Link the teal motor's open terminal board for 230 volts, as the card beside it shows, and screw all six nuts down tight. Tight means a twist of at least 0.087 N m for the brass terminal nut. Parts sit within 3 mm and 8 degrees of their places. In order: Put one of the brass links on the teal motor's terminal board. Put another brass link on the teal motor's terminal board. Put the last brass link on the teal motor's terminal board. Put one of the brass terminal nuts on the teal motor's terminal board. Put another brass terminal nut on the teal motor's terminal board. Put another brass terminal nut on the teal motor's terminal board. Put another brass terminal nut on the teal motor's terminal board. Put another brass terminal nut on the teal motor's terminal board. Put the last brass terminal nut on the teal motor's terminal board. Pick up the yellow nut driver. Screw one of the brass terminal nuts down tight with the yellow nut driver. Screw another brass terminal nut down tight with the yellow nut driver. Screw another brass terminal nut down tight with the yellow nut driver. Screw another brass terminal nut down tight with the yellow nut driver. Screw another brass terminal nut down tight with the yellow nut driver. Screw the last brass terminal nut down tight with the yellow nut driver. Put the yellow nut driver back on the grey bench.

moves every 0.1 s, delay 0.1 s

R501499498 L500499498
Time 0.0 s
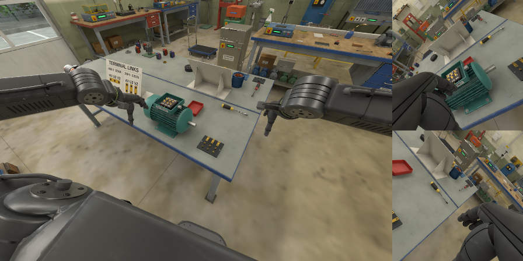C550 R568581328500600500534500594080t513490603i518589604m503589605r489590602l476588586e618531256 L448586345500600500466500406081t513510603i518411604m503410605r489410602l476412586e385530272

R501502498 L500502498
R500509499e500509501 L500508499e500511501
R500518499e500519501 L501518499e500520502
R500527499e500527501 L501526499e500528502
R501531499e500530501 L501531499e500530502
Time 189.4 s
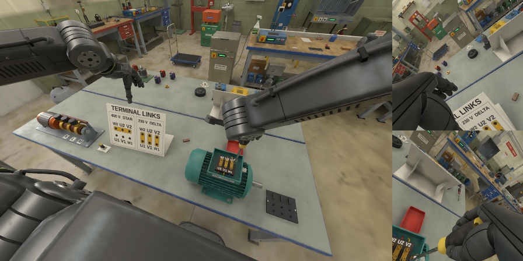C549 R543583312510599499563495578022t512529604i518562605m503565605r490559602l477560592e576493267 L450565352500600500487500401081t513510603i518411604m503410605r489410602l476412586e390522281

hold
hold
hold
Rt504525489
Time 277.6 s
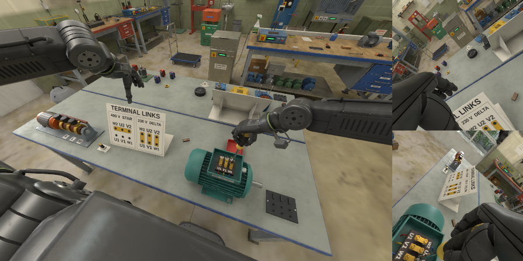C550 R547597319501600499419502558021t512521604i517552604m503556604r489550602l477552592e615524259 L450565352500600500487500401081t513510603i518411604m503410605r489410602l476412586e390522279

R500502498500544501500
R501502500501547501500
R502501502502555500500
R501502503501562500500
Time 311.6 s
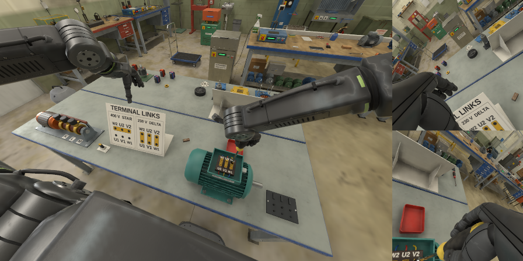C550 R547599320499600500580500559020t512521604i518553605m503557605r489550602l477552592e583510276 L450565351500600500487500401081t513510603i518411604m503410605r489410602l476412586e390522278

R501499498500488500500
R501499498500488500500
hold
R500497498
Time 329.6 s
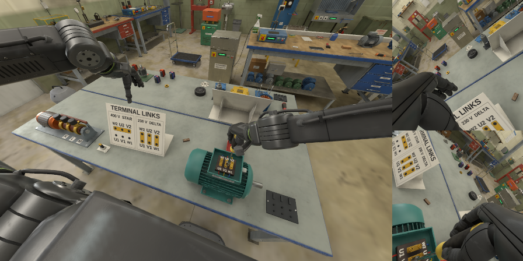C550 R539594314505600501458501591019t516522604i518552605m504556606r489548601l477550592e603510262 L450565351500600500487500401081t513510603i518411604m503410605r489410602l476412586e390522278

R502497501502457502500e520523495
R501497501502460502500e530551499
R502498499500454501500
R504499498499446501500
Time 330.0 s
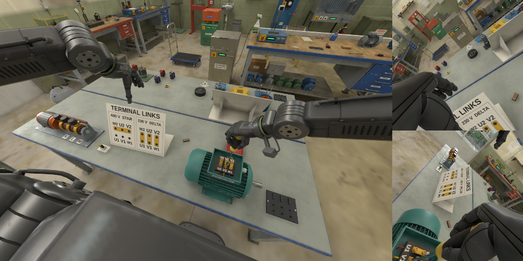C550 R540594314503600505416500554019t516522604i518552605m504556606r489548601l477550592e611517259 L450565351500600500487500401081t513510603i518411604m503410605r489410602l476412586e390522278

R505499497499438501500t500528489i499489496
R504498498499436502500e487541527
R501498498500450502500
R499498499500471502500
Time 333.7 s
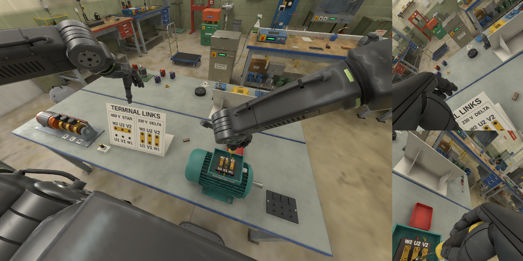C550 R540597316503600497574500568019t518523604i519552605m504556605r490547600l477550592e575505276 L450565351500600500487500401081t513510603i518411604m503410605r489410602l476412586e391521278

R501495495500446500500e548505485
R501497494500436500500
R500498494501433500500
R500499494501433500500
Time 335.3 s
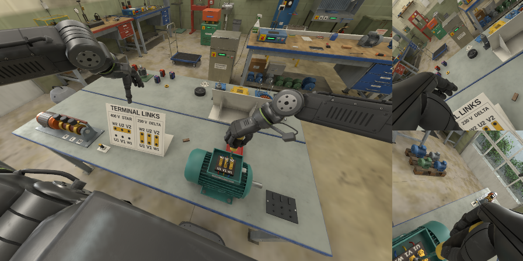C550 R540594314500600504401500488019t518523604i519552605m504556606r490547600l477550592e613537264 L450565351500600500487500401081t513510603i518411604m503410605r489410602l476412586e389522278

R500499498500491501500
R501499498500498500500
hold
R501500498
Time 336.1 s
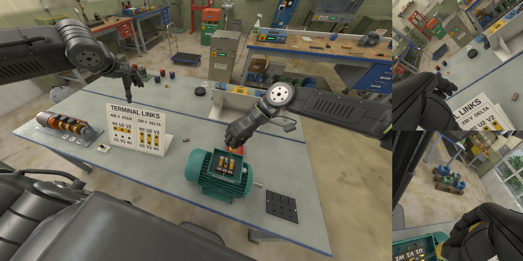C550 R540595314498600503406499465019t518523604i519552605m504556606r490547600l477550592e610540268 L450565351500600500487500401081t513510603i518411604m503410605r489410602l476412586e390522278

R500505498500520500500e508495491
R500503498501541500500e516484480
R500503497500558500500
R499502498501564500500e506455479
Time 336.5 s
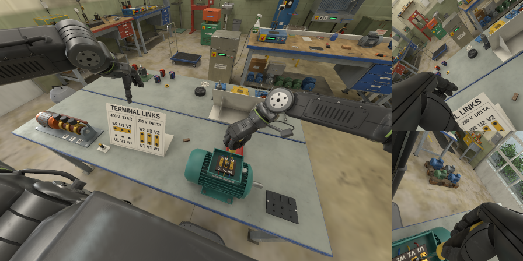C550 R540597314500600503401500484018t517523604i517553605m502556605r490547600l477550592e613539266 L450565351500600500487500401081t513510603i518411604m503410605r489410602l476412586e390522278

R498502499500559501500
R498502499500550502500
R498502498500543501500e485465499
R499503497500546500500e496498503
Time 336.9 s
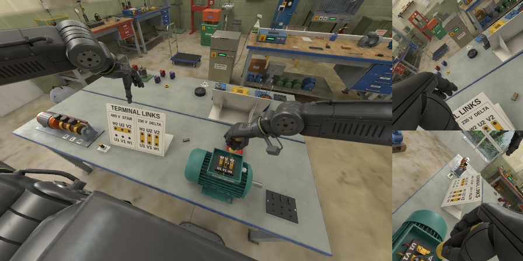C550 R540597315502600502411501545018t517523604i517553605m502556605r490547600l477550592e612522261 L450565352500600500487500401081t513510603i518411604m503410605r489410602l476412586e390522279

R499502499500554500500
R500502502502563501500
R501502503502567501500e478513530
R499502503502568501500e459494536
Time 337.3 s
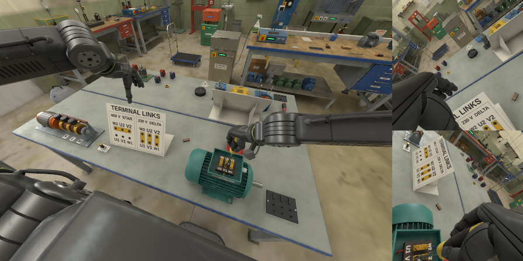C550 R540597314503600499458502591018t517523604i517553605m502556605r490547600l477550592e611523263 L450565352500600500487500401081t513510603i518411604m503410605r489410602l476412586e390522278

R498502502501567500500t496526489m502485494e438471536
R499502502501567499500e421455530
R501502501501567498500e411450521
R503497501501554498500e426460510
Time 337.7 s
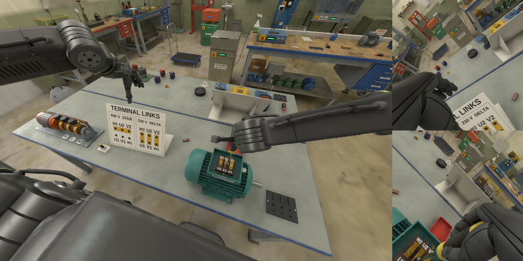C550 R539598316501600498535501594019t517523604i517552605m503556605r490547600l477550592e593516274 L450565352500600500487500401081t513510603i518411604m503410605r489410602l476412586e390522278

R503490499501533498500
R503488499500500499500
R502490497500469500500
R501495495500447500500e549507483
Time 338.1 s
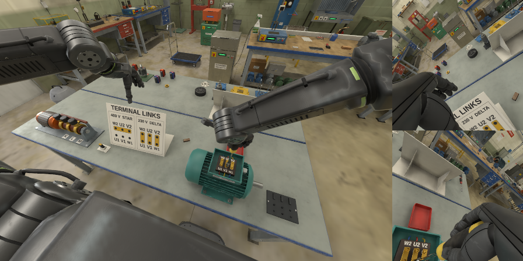C550 R540595316502600498572500569019t516522604i517552605m503556605r490547600l477550592e577505275 L451565351500600500487500401081t513510603i518411604m503410605r489410602l476412586e391521278

R500497494500437500500e560514479
R500498495501433500500e560515474
R500498496501433500500
R501499496500434501500e548515471
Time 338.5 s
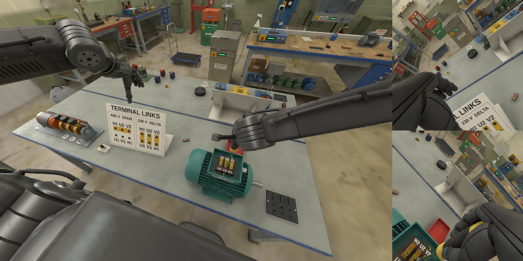C550 R539594315503600499514501599019t516522604i517552605m503556605r490547601l477550592e593508269 L450565351500600500487500401081t513510603i518411604m503410605r489410602l476412586e390522278

R501499495499437501500e537514476
R502499495500442501500
R503497498501450502500e511503490
R502496501502458502500e521526496
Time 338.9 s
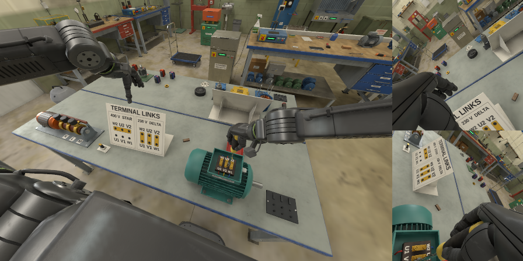C550 R539595314504600499442503582019t516522604i517552605m503556605r490547601l477550592e605511260 L450565351500600500487500401081t513510603i518411604m503410605r489410602l476412586e389522278

R501497501502462502500e532554499
R502499499500456501500
R505499497500446501500
R505499498500438501500
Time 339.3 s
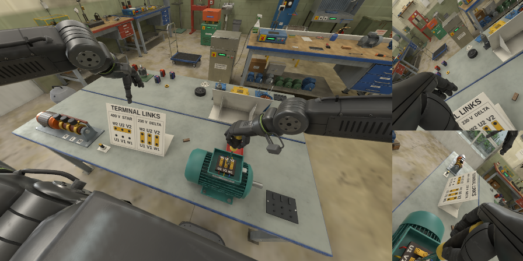C550 R540594314503600502414501550019t516523604i517552605m503556605r490547601l477550592e614524260 L450565351500600500487500401081t513510603i518411604m503410605r489410602l476412586e390522278

R503498498500434502500e486542528
R501498498500448502500
R499498498499469501500
hold
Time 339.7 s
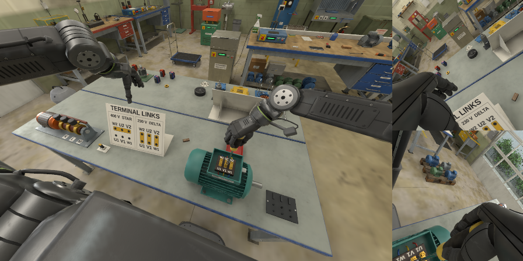C550 R541594314499600503403500475019t516523604i517552605m503556605r490548601l477550592e612539267 L450565351500600500487500401081t513510603i518411604m503410605r489410602l476412586e389522278

hold
hold
hold
hold
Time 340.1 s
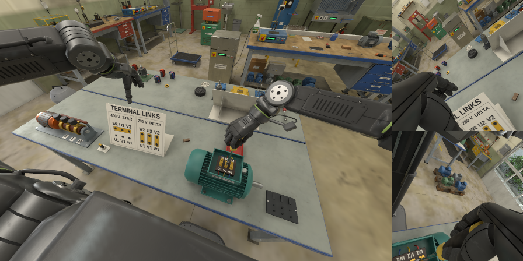C550 R541594314499600502406500465019t516523604i517552605m503556605r490548601l477550592e610540268 L450565351500600500487500401081t513510603i518411604m503410605r489410602l476412586e390522278

R500506500
R500512500499500500500
R500514499
R500510499499504501500e500502500
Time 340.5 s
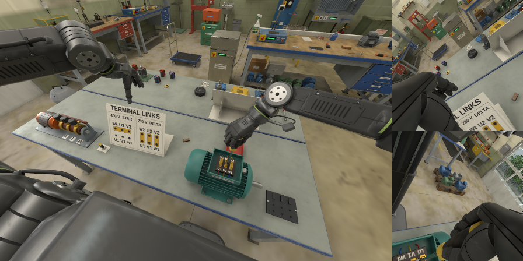C550 R541595314499600501406500465019t516523604i517552605m503556605r490548601l477550592e610542269 L450565351500600500487500401081t513510603i518411604m503410605r489410602l476412586e390522278

R500505498500522500500e509494490
R499503498500543500500e517483479
R499502498500559500500
R499502498500564500500
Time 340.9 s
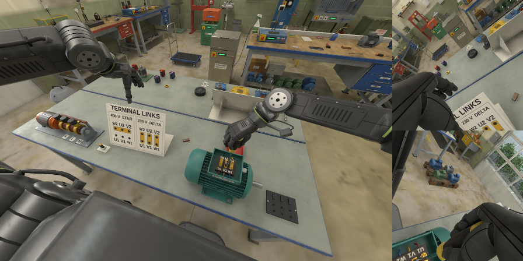C550 R540598314500600501401500485019t516523604i517552605m503556605r490547601l477550592e612540266 L450565351500600500487500401081t513510603i518411604m503410605r489410602l476412586e390522278

R498502499500558501500e495446486
R498502499501550502500e484444494
R498502498500544502500e488468498
R498503497500548501500t498527489i500491497m501486494e498500502
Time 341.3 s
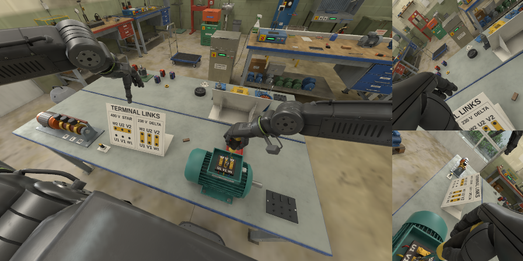C550 R539597315501600501415500552019t516522604i517552605m503556605r490547600l477550592e612523261 L450565352500600500487500401081t513510603i518411604m503410605r489410602l476412586e390522279

R498503499500556501500
R500502502502564500500
R501501504502567501500e475511531
R500501504502568500500e456490537
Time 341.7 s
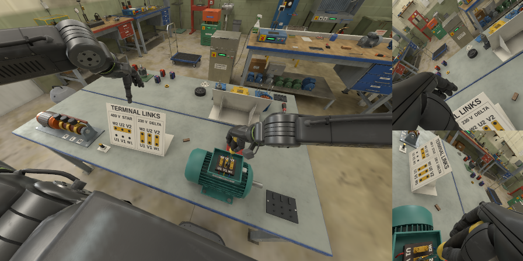C550 R539598314501600499452501588019t516522604i518552605m503556605r490547600l477550592e611525263 L450565352500600500487500401081t513510603i518411604m503410605r489410602l476412586e390521278

R499502503501567500500e435467537
R499502502501567499500e419452531
R501501501501566498500e412450521
R502496500501550498500t499527490m501486495e432462509
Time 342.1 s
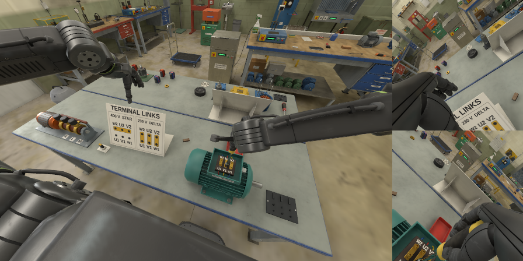C550 R539598316500600499538501593019t516523604i519552605m504556605r490547600l477550592e593517275 L450565352500600500487500401081t513510603i518411604m503410605r489410602l476412586e390522278

R503489500e462476500
R502488499501493499500
R503490497501464500500
R502495495500444500500
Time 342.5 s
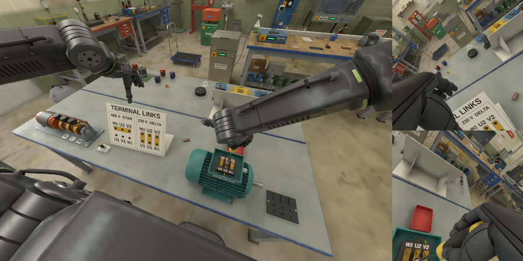C550 R540595316501600500571499571019t516523604i519552605m504557605r490548601l477550592e579506275 L451565351500600500487500401081t513510603i518411604m503410605r489410602l476412586e391521278

R500497494500436500500
R499498494500433500500
R500498495500433500500e556518471
R501498496501436501500e553526473
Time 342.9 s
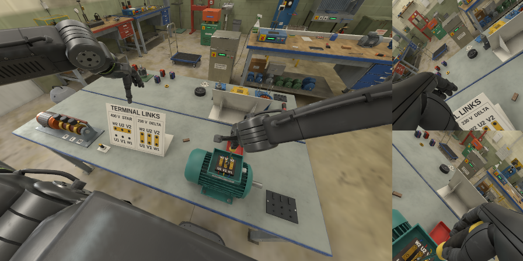C550 R539595316501600500509500600019t516522604i519552605m504557605r490548601l477550592e593506268 L450565351500600500487500401081t513510603i518411604m503410605r489410602l476412586e390522278

R502499496500441501500e537518479
R503499496500446501500t500527489r500496498e517504486
R502497498501453501500e514510492
R501496500502458502500e524535496
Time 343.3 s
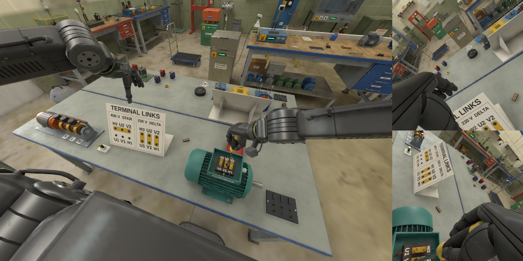C550 R539595314502600499448501585019t516523604i519552605m504557605r490548601l477550592e606512260 L450565351500600500487500401081t513510603i518411604m503410605r489410602l476412586e389522278

R501497500501461502500e530556500
R503499498500454502500
R505499498500445501500
R504499498500437502500e495550523
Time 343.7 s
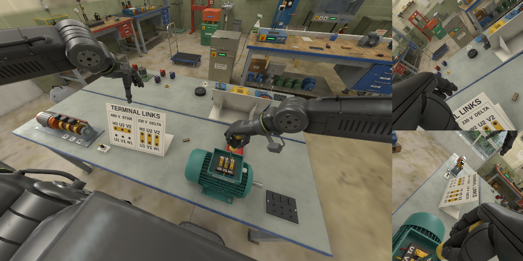C550 R540594314501600501410501543019t517523604i519552605m504557605r489547600l477550592e614526260 L450565351500600500487500401081t513510603i518411604m503410605r489410602l476412586e390522278

R503498498499435502500e481532530
R500498498499450502500
R499498498500472501500
hold
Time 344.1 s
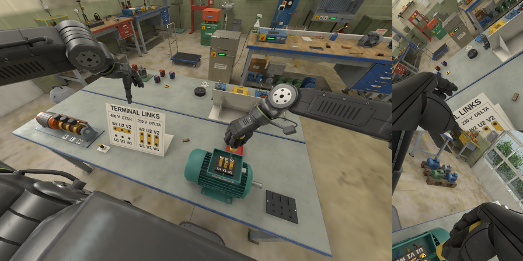C550 R540594314499600500403499474019t517523604i519552605m504557605r489547600l477550592e611539267 L450565351500600500487500401081t513510603i518411604m503410605r489410602l476412586e389522278

hold
hold
hold
hold
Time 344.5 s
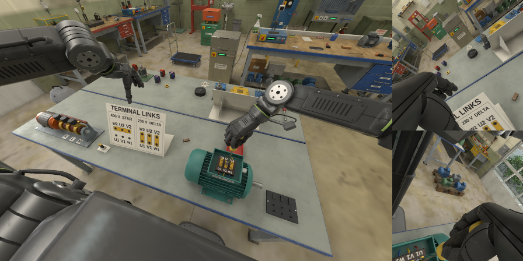C550 R540594314498600500406499465019t517523604i519552605m504557605r489547600l477550592e610540269 L450565351500600500487500401081t513510603i518411604m503410605r489410602l476412586e390522278

R500506499
R500512499e498503502
R500514498
R501510498500503500500
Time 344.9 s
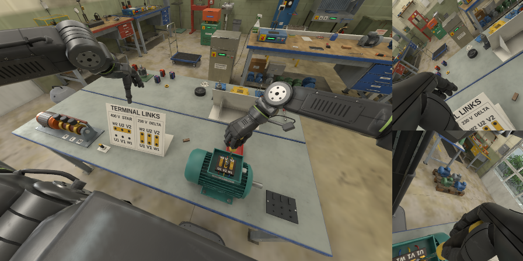C550 R540595314499600500406499466019t517523604i519552605m504557605r489547600l477550592e610540269 L450565351500600500487500401081t513510603i518411604m503410605r489410602l476412586e390522278

R500505498500521500500
R500502498500542499500e517486480
R499502498500558500500e518471474
R499502498500563500500
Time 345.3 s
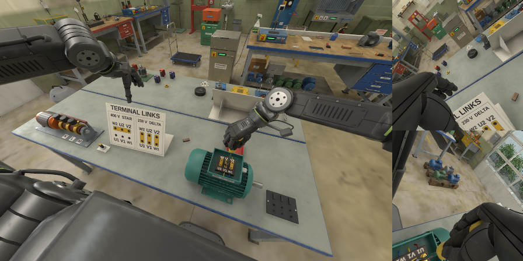C550 R540597314500600501401500485018t517523604i519552605m504557605r489547600l477550592e612539267 L450565351500600500487500401081t513510603i518411604m503410605r489410602l476412586e390522278

R498502498501556501500
R498502499501546502500
R499502498500539502500e476450499
R499503497499539501500e489481501
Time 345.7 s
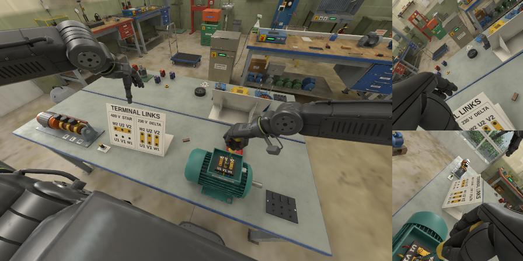C550 R539598315501600501411500545018t517523604i519552605m504557605r489547600l477550592e612522262 L450565352500600500487500401081t513510603i518411604m503410605r489410602l476412586e390522279

R499503498499548500500
R500502501501558500500
R501501504502565500500
R501501504502567501500e472509532
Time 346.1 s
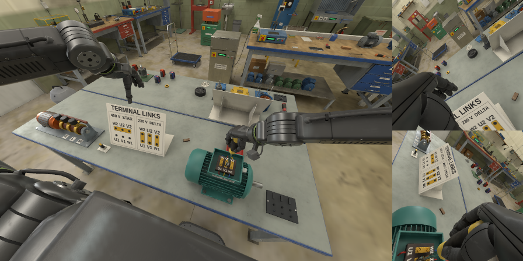C550 R539598314501600499451501587018t517523604i519552605m504556605r489546600l477550592e610520262 L450565352500600500487500401081t513510603i518411604m503410605r489410602l476412586e390522278

R499501503502567500500e452491537
R498501502501566499500e434470534
R499501501501566499500e419458527
R501499500501558498500e422457516
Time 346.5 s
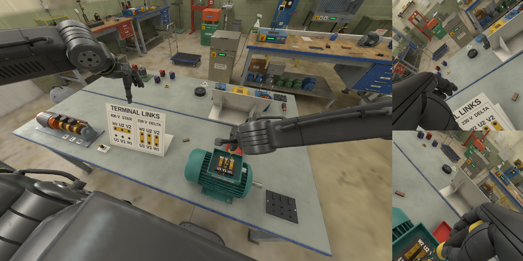C550 R539598316500600500517500599018t517523604i519552605m504557605r489546600l477550592e597519273 L450565352500600500487500401081t513510603i518411604m503410605r489410602l476412586e389522278

R502492499501539498500
R503488499501511499500e480480495
R503488498501478500500e515491487
R503493496500453500500
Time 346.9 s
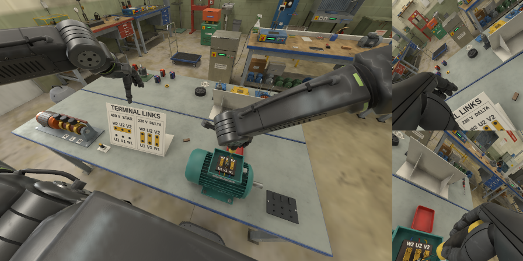C550 R539596316501600500570499572019t517523604i519552605m504557605r489547600l477550592e579507276 L450565351500600500487500401081t513510603i518411604m503410605r489410602l476412586e391521278

R501497495500440500500
R500498495500435500500e550504473
R499498495500434500500e550510472
R500498495500436500500e552520472
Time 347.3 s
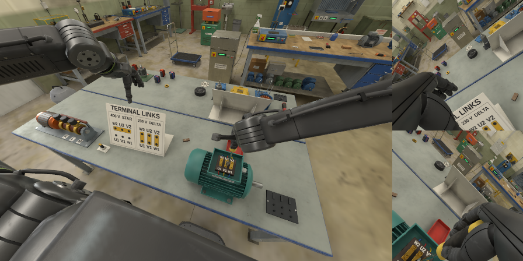C550 R539595315501600500516500599019t517523604i519552605m504557605r489547600l477550592e592506269 L450565351500600500487500401081t513510603i518411604m503410605r489410602l476412586e390521278

R502498496500440501500e546525476
R503499496500445502500e529515483
R504498498501451502500e518511489
R502497500502456502500e521528495
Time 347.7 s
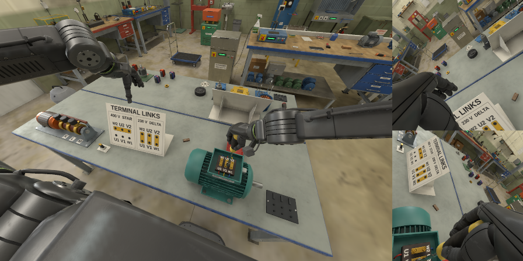C550 R539595314502600499447501585019t517523604i519552605m504557605r489547600l477550592e607512260 L450565351500600500487500401081t513510603i518411604m503410605r489410602l476412586e390522278

R501497500502459502500e527551499
R502498499500456501500
R504499498499448501500
R504499498499440501500
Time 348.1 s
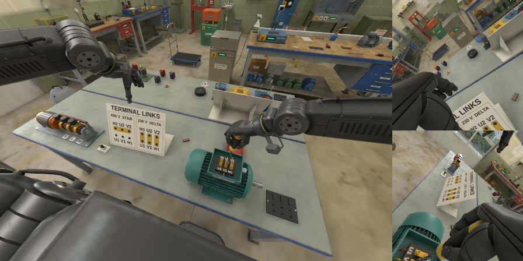C550 R540594314501600501412500548019t517523604i519552605m504557605r489547600l477550592e614525259 L450565351500600500487500401081t513510603i518411604m503410605r489410602l476412586e390522278

R503498498500435502500e485540528
R501498498500443502500
R500498499500464502500
hold
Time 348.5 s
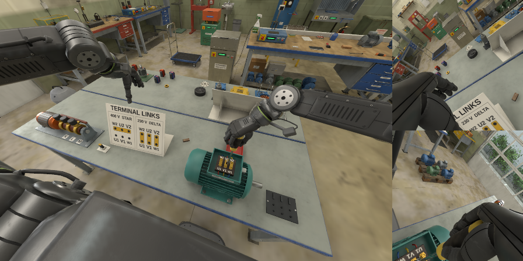C550 R540594314500600501401500487019t517523604i519552605m504557605r489547600l477550592e611540267 L450565351500600500487500401081t513510603i518411604m503410605r489410602l476412586e389522278

R501499498500495500500
R501499497500499499500
hold
hold
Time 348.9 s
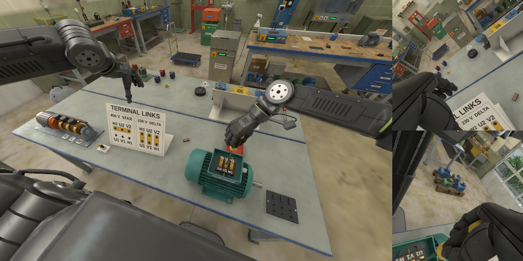C550 R541593314498600500406498465019t517523604i519552605m504557605r489547600l477550592e610541269 L450565351500600500487500401081t513510603i518411604m503410605r489410602l476412586e390522278

hold
hold
R501506498
R501513498499500500500
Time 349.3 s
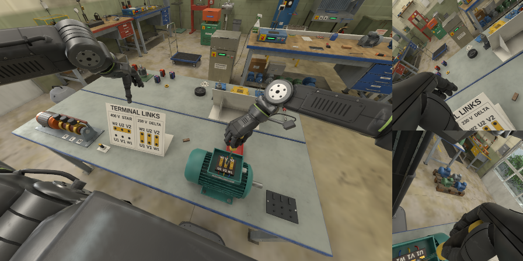C550 R540593314499600500406499465019t517523604i519552605m504557605r489547600l477550592e610541269 L450565351500600500487500401081t513510603i518411604m503410605r489410602l476412586e390522278

R501514498
R501510499499503500500
R500505498500522500500e510495489
R499502498500543500500e519485478
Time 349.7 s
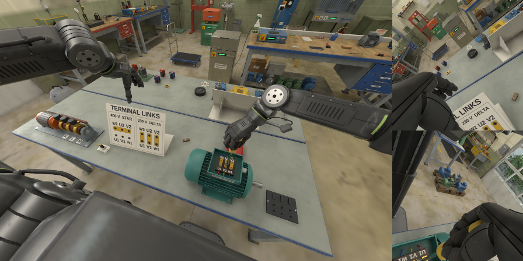C550 R540597314499600499406499466019t517523604i519552605m504557605r489547600l477550592e609543270 L450565351500600500487500401081t513510603i518411604m503410605r489410602l476412586e390522278

R499502497501558500500
R499502497501563500500e512460476
R499502498501559501500
R498502498500552502500e490450492
